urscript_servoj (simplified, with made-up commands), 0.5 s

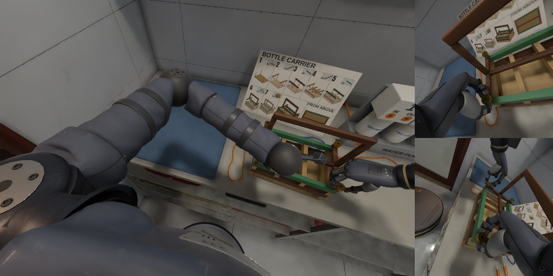R joints 65 74 -80 105 112 -56 -61, 444 -291 136, 0 0 -100, 18 98 0, 20, tips 15 28 125, 24 63 126, 6 62 126, -10 40 66, -21 39 60. L joints 79 7 -101 111 46 -105 126, 433 -27 138, 0 0 -100, -92 -39 0, 20, tips 15 -29 125, 24 -64 126, 7 -64 125, -10 -40 66, -21 -39 59. Torso joints 743. Base. Head 25 55. Camera 116 30 643, 52 24 -82, 42 -91 0
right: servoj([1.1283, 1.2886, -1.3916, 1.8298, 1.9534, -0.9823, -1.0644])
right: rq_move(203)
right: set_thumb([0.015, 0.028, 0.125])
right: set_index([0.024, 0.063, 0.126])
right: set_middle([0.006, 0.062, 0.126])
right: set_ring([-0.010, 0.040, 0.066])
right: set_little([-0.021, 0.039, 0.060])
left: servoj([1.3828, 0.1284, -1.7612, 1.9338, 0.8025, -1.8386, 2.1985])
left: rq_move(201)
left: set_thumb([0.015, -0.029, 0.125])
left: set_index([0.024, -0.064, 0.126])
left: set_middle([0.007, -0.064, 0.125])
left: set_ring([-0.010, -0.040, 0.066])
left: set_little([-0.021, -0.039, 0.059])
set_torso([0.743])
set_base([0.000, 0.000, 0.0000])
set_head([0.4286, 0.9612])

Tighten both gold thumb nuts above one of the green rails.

right: servoj([1.1130, 1.3648, -1.4162, 1.9617, 1.7384, -0.7832, -0.6364])
right: rq_move(247)
right: set_thumb([0.016, 0.038, 0.122])
right: set_index([0.023, 0.056, 0.124])
right: set_middle([0.006, 0.059, 0.124])
right: set_ring([-0.010, 0.040, 0.063])
right: set_little([-0.021, 0.039, 0.057])
left: servoj([1.4308, 0.2240, -1.8140, 2.0248, 0.7244, -1.6188, 1.9497])
left: rq_move(245)
left: set_thumb([0.015, -0.038, 0.122])
left: set_index([0.023, -0.058, 0.125])
left: set_middle([0.006, -0.060, 0.124])
left: set_ring([-0.010, -0.040, 0.063])
left: set_little([-0.021, -0.039, 0.057])
set_base([0.000, 0.000, -0.0002])
set_head([0.4311, 0.9588])
